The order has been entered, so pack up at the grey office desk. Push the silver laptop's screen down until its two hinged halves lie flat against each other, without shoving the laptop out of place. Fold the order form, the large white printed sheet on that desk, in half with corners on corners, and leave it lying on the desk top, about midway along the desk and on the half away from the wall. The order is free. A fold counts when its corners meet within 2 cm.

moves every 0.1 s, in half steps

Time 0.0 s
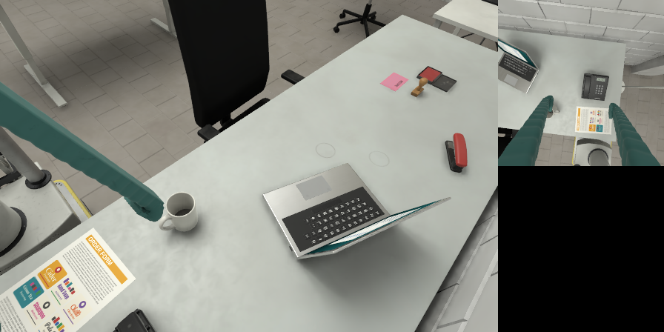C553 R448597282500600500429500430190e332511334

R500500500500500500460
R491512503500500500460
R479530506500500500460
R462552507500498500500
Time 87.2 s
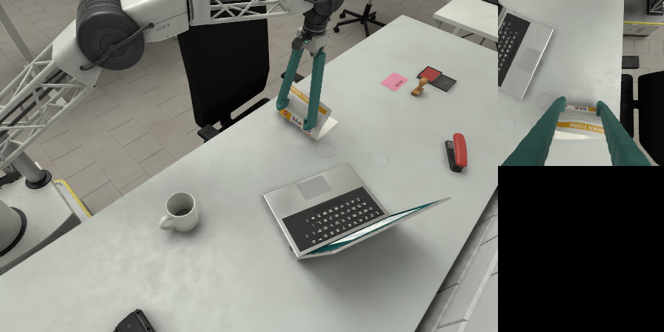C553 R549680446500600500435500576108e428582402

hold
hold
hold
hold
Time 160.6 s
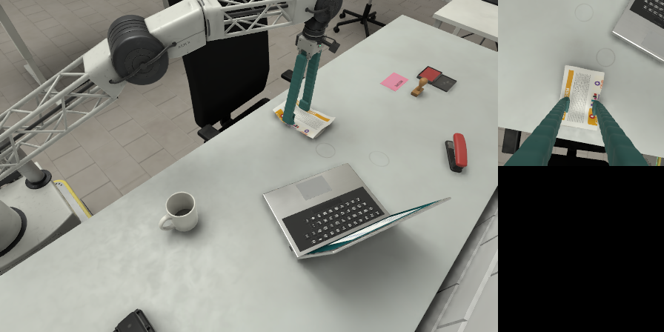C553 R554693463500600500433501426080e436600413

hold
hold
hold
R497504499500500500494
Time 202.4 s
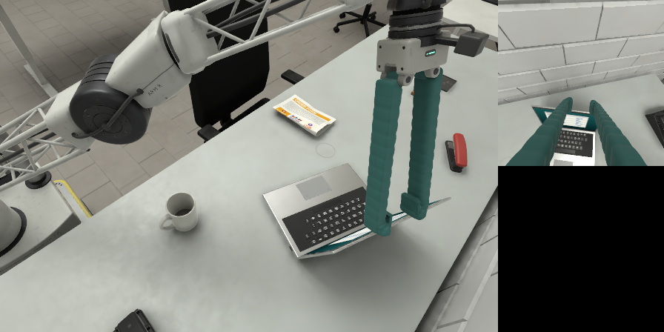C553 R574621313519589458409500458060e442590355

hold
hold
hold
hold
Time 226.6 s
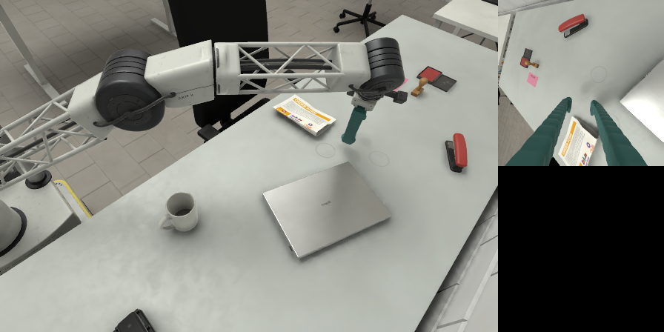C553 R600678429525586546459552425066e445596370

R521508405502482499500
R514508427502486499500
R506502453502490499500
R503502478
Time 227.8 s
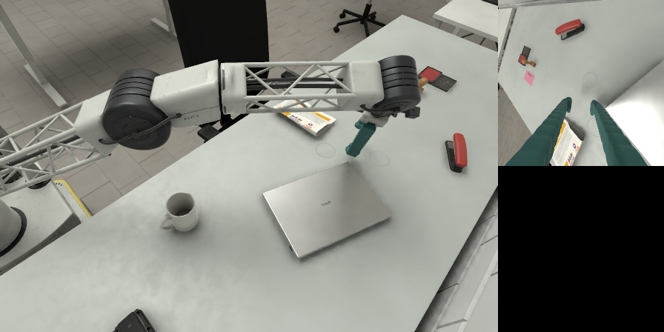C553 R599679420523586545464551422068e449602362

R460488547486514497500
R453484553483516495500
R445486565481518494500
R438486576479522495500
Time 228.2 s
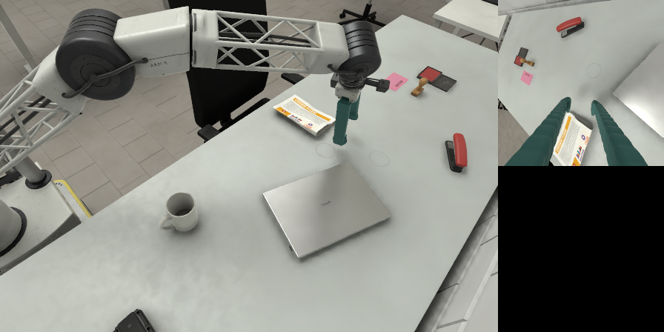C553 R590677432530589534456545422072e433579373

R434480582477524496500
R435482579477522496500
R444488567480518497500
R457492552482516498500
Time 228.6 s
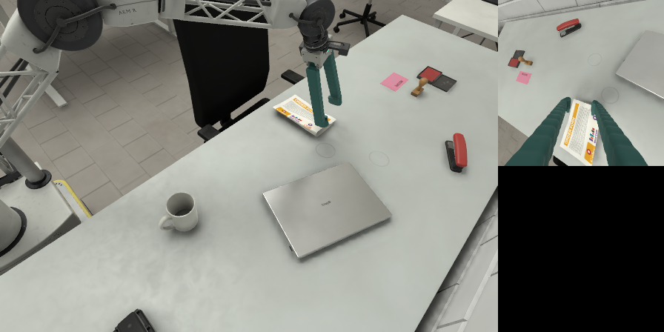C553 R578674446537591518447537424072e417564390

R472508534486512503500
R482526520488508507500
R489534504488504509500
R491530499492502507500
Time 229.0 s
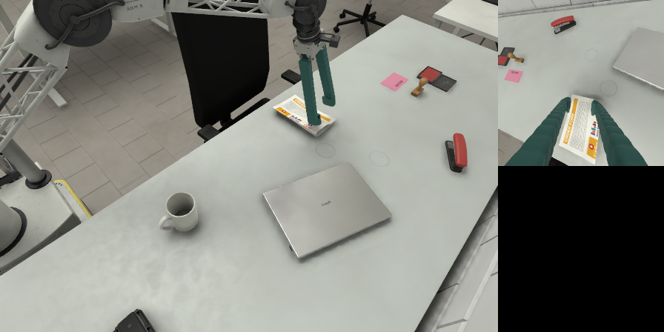C553 R574679451534594507441527424072e417567398

R493524492495502504500
R494524489497502503500
R493522492497500503500
R493518492497500503500
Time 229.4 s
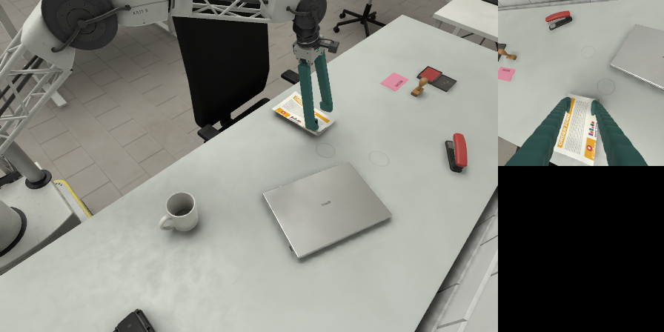C553 R572684449532595504440524424072e419569400

R493514492
R493514492498502501500
R493514492498502501500
R493514494497500503500
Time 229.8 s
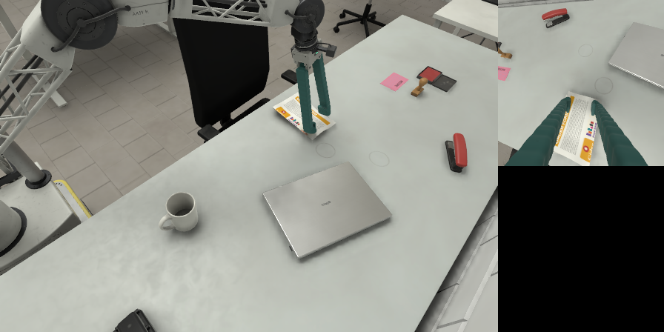C553 R571687448531595503439522424072e418569400

R495514493497500503500
R496514495497502503500
R499510496493502505500
R501508497488502509500
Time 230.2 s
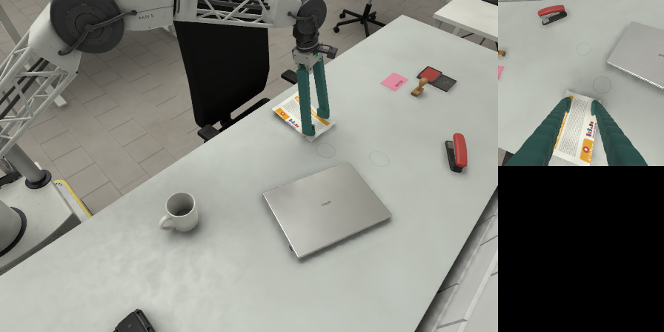C553 R571689447529596500438519424072e421572401

R502510499486504514500
R503510501484506514500
R503512501483506513500
R500508500485504512500
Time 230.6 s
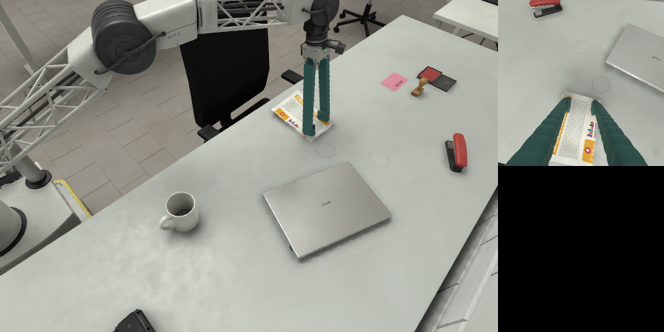C553 R571691447520597490434505425072e431590409

R499504496490502508500
hold
hold
hold
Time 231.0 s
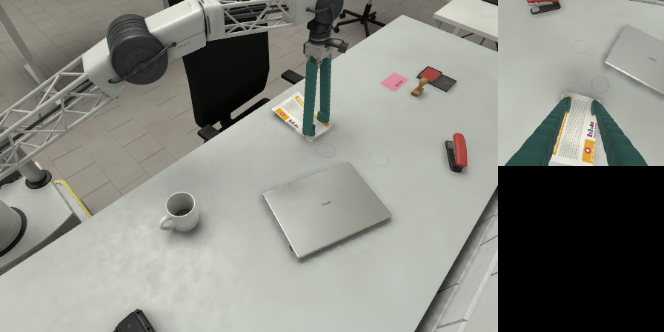C553 R571691446516598486434500425072e435599412

hold
hold
R500498500
hold
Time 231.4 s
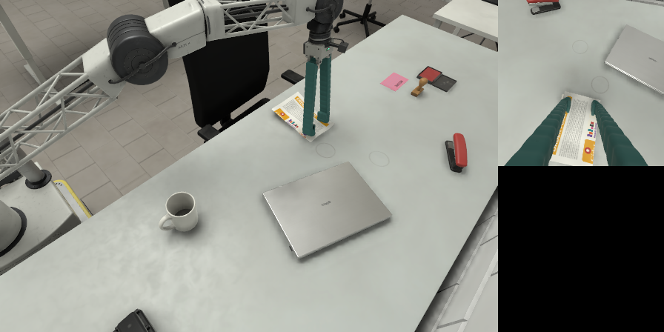C553 R571692446516598485434500425072e436599412

hold
hold
hold
hold
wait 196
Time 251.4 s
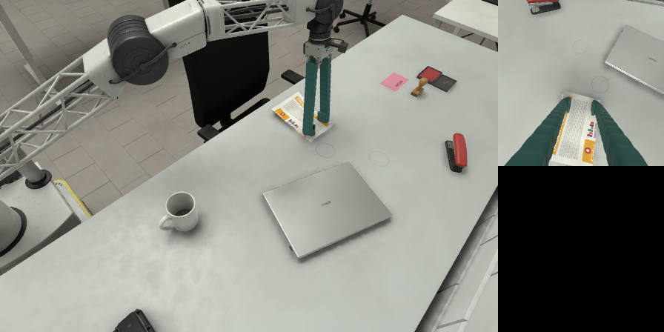C553 R571692446516598485434500425072e436600413

R500498500498502501500
R500496500497502503506
R497498499495502504500
R493498494495500504516
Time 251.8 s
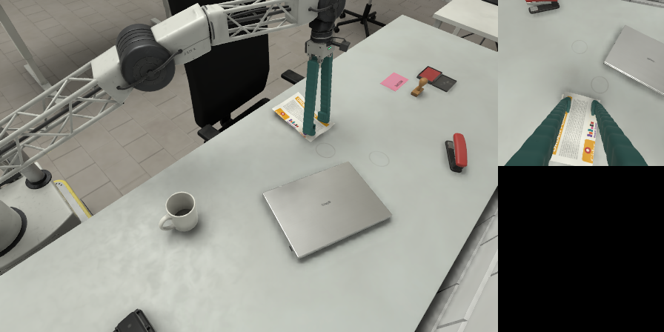C553 R571691446514598483433497426072e438606414

R491498493
R492500490498500501526
R490498491
R490500491500500500520
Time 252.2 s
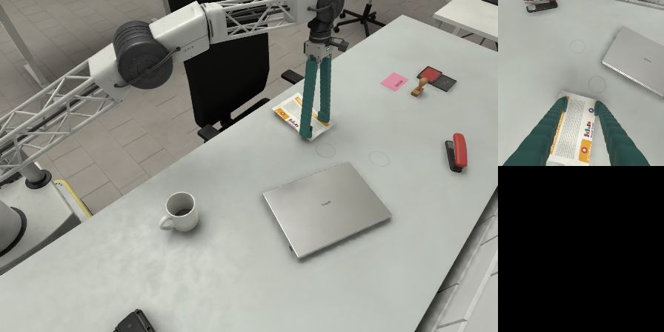C553 R569692445514597482433496426099e437604414

R492500490
R493500492502500499508
R493502494
R493500494
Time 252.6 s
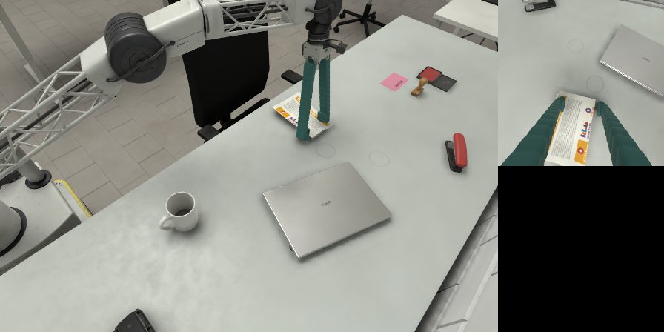C553 R568692443514597483433496426112e435598412

R499500496501500497500
R499500496503500497500
R499500498503498497500
R499500498504498499500
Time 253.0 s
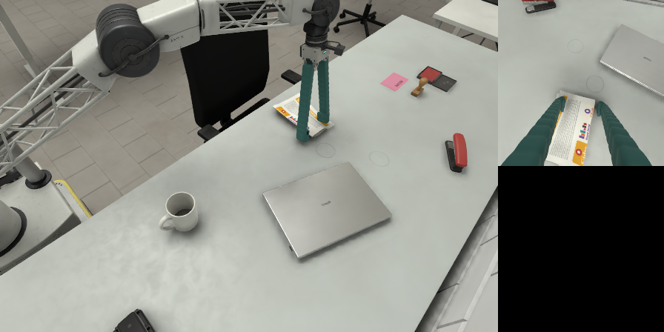C553 R568692443516597485434499425112e432592410

hold
R499496498501500497500
R500498500501500497500
R500496500503500497500
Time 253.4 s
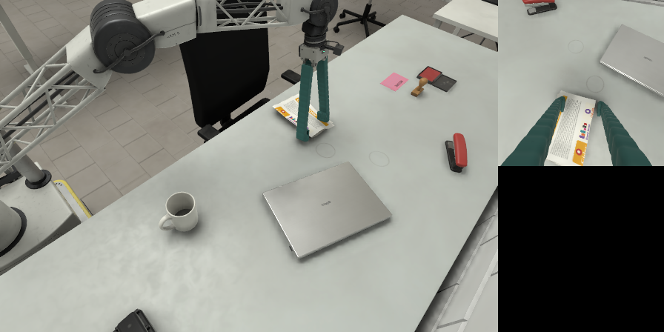C553 R568692443517597485434501425112e431589409

R500500500
R497494499
R500496500502498499500
R500496500504498499500
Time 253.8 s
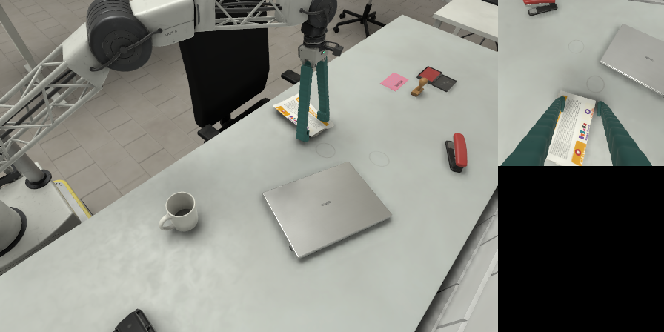C553 R568692443518597487434502425112e429587408

R499496498503500497500
R497496499503500497500
R498498501
R500496500504498499500
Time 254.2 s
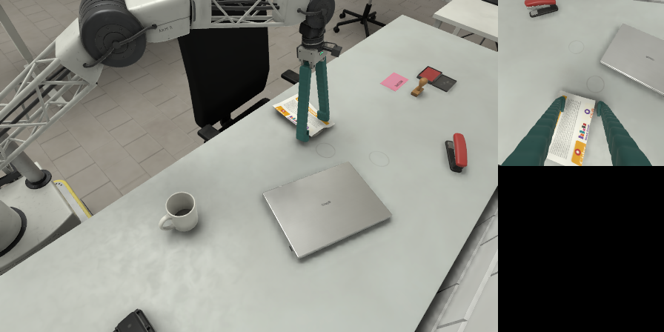C553 R568691443520597489434505425112e428583407

R500496500503498497500
R497494499505500496500
R496494501505500496500
R497496499505498496500
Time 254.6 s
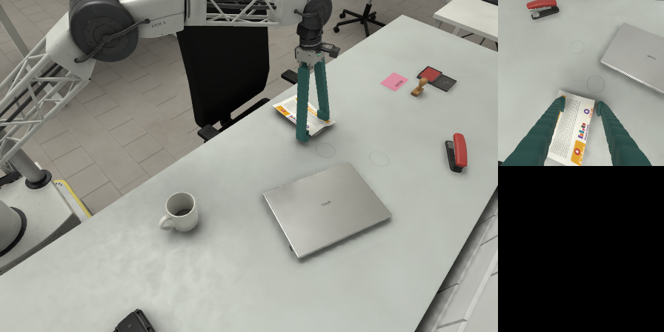C553 R568691443522597492435509425112e425579405

R498494501505498496500
R500492500507498495500
R498494501507498495500
R498492501506498493500
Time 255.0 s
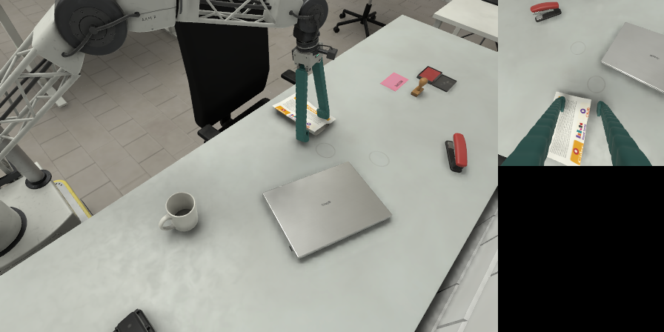C553 R567690443526597496436514424112e421573402

R498490501508498493500
R497492499510496492500
R497490499512496491500
R496490499512496491500
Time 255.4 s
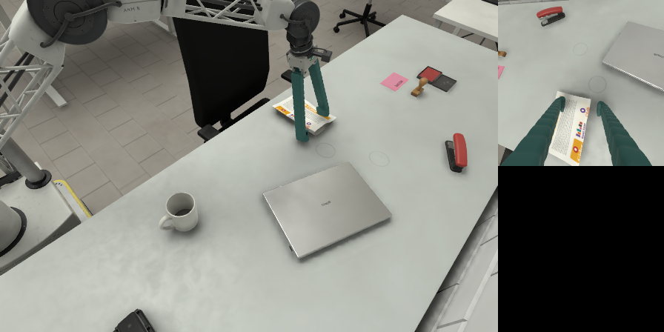C553 R567688443531595503439522424112e416565398

R497490497513496489500
R495488498515496488500
R494486500515496488500
R496488499513496489500
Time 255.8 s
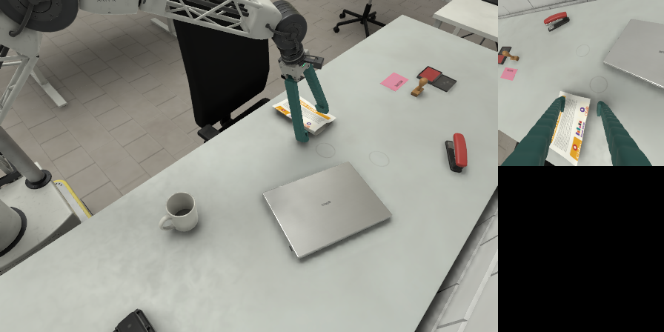C553 R566686443539591513444535425112e408555392

R497490497508498493500
hold
hold
hold
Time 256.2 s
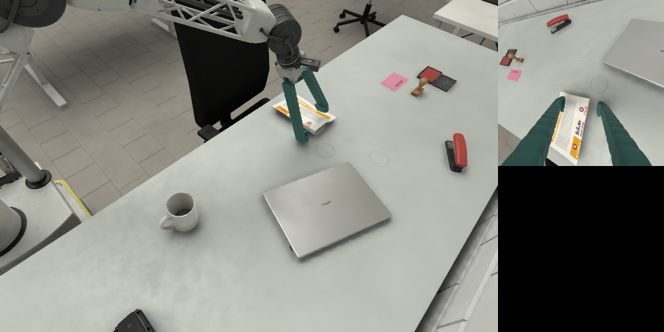C553 R566685443541590515445538425112e405552389

hold
hold
R500494500
R497470497
R499442492502498499460
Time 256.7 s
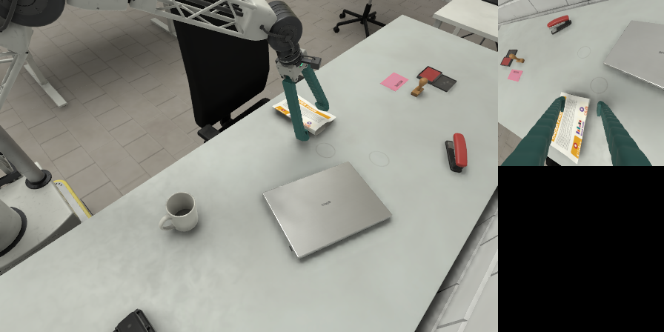C553 R566683443541590515445537425112e405552389

R518430474507492502460
R546444458510486505460
R573474443515482507500
R587500441518478508460
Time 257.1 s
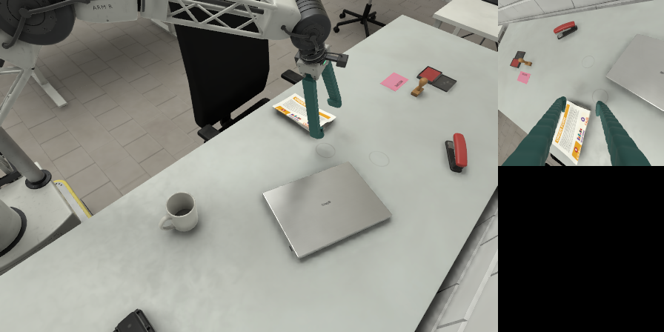C553 R576672433536590525451541423100e412556381

R587512441519478506462
R577512448518480504500
R566508454516482503500
R557510464513486502500
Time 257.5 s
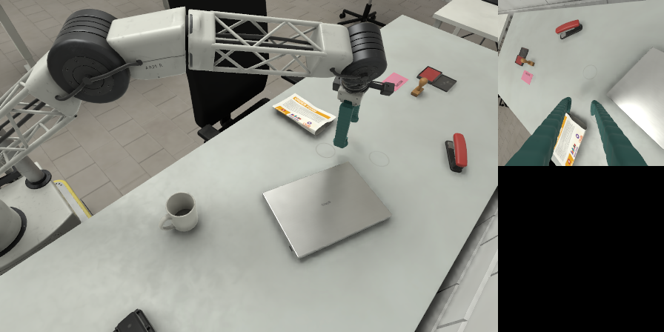C553 R591674423527588538460546421066e433577369

R548508469511488502500
R542504474511490500500
R539510473509490501500
R529504481509492501500
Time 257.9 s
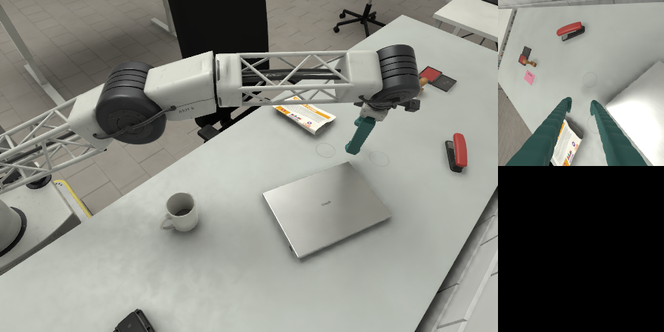C553 R599675417522587545465550421066e447598363

R524504485507496502500
R520500491507496502500
R512504493
R506510493504496501500
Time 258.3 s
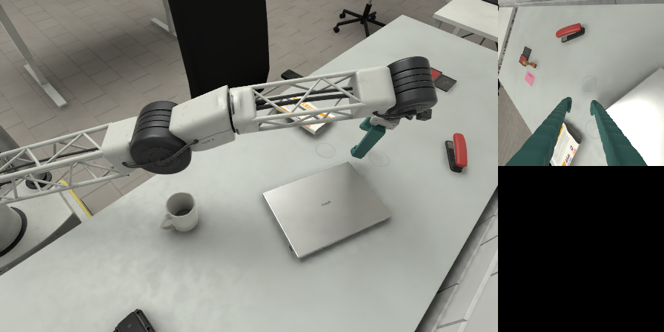C553 R603676415521586548466552422066e457620360

hold
hold
R498500501
hold
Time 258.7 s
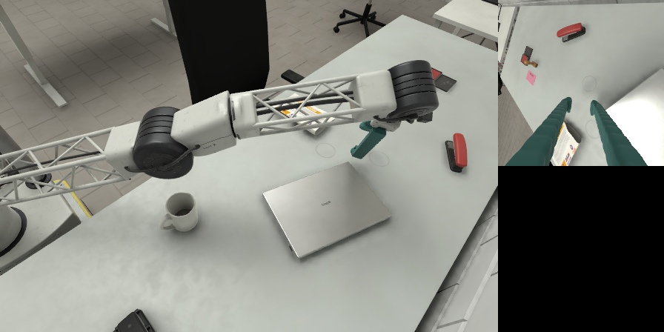C553 R603676415520585549467553422066e458624359

R498498501500500500506e496488501
R496496508498502501500e477446506
R490494514497504499500e458396513
R485494516495506498500e451386518
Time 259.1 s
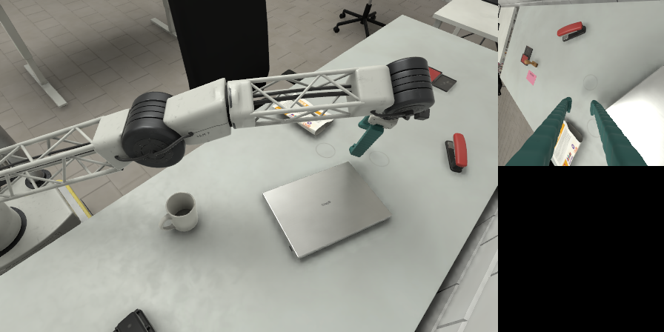C553 R601676417521585548465552422068e455614360

R485496516493506498500
R485496518493506498500
R484496521492508496500
R473492531490512495500
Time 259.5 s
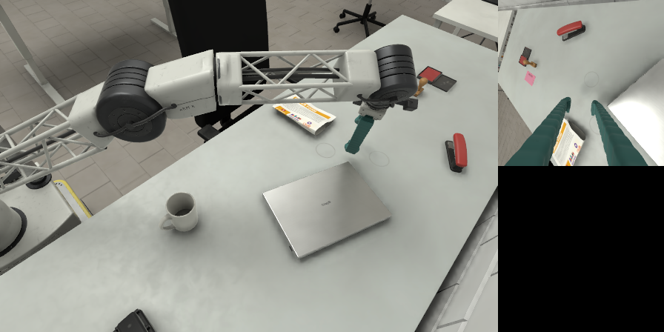C553 R598676421524587544462550422072e446598364

R461490544486516497500
R456490554483518495500
R449490563481520494500
R437486578476524494500
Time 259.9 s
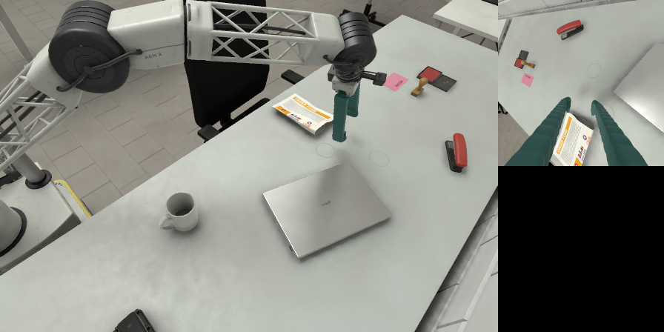C553 R589674433532589531454544423072e431576375

R432486582475526494500
R437488578477524496500
R452494560480520497500
R463502545483516500500
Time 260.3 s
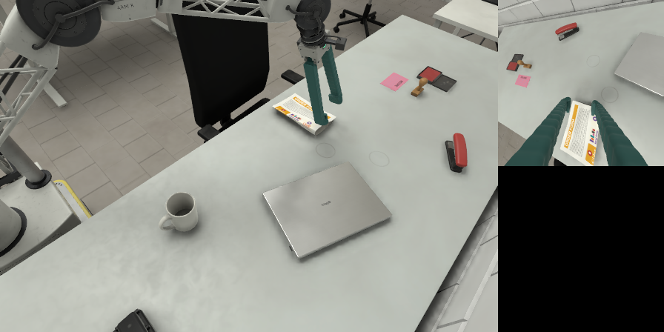C553 R578672447539591514444536425072e416563392

R475520526487512505500
R486532509488508509500
R493536498490504508500
R493530494493502505500
